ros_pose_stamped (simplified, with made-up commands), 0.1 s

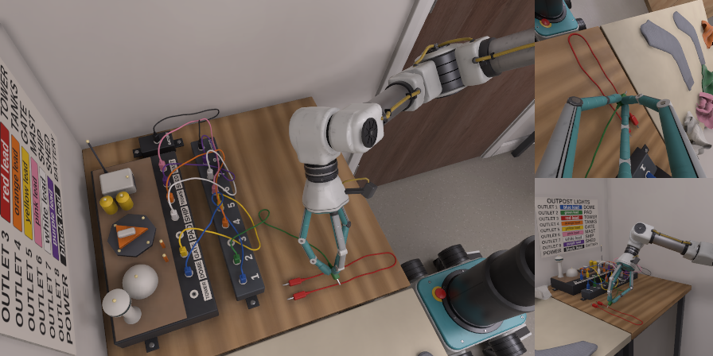R 519 -129 51, 0 63 -78, 86 40 32, 4, tips 0 -12 199, 2 1 198, -8 8 199. Base. Camera 756 39 802, -20 -47 -86, -95 32 5
pose: {position: {x: 0.5186, y: -0.1295, z: 0.0514}, orientation: {x: -0.467, y: -0.819, z: -0.289, w: 0.167}}
gripper: {position: 0.0038}
thumb: {thumb_x: 0.0000, thumb_y: -0.0118, thumb_z: 0.1990}
index: {index_x: 0.0017, index_y: 0.0008, index_z: 0.1976}
middle: {middle_x: -0.0082, middle_y: 0.0076, middle_z: 0.1992}
base: {forward: 0.0000, left: 0.0000, turn_left: 0.000}

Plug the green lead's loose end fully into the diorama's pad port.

pose: {position: {x: 0.5186, y: -0.1308, z: 0.0512}, orientation: {x: -0.467, y: -0.819, z: -0.289, w: 0.167}}
gripper: {position: 0.0001}
thumb: {thumb_x: 0.0000, thumb_y: -0.0069, thumb_z: 0.1974}
index: {index_x: 0.0010, index_y: 0.0004, index_z: 0.1973}
middle: {middle_x: -0.0038, middle_y: 0.0011, middle_z: 0.1966}
base: {forward: 0.0001, left: 0.0000, turn_left: 0.000}
